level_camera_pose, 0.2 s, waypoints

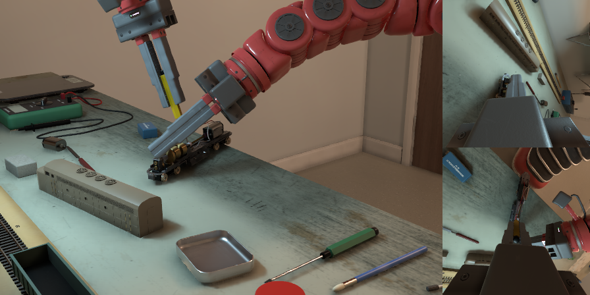R -78 193 802, 30 94 -15, 87 -33 -36, 10. L -91 240 711, -77 57 -28, -61 -78 11, 0. Camera 1140, -1 32 95, 100 3 0
R481548450530594485587467464010 L477560428423557472439422511000

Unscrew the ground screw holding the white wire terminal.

R481547451529594485588467464001 L477560428423557473438422511000
